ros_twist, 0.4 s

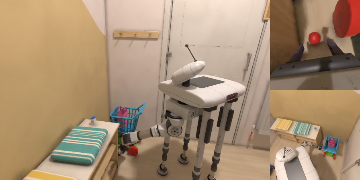R 438 -553 60, 42 -41 -81, -70 -72 0, 80. Camera 1020 661 1259, -52 -78 -33, -84 55 2

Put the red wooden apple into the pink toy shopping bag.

twist: {linear: {x: 0.042, y: -0.043, z: -0.079}, angular: {x: 0.04, y: 0.02, z: 0.00}}
gripper: {position: 0.080}
